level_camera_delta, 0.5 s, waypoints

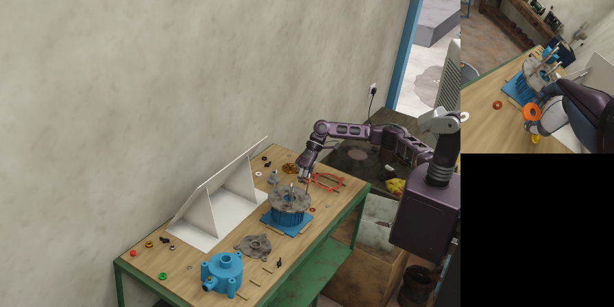R 341 1113 1558, -2 100 -2, -60 -2 -80, 30, tips 13 16 104, 20 58 105, 5 58 105, -8 34 49, -18 33 44. Base. Camera 1238, 2 54 84, 100 -5 0

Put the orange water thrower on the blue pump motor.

R454420432500500500486t501513497i499492498m500494498r499502498l500502499 B500500500
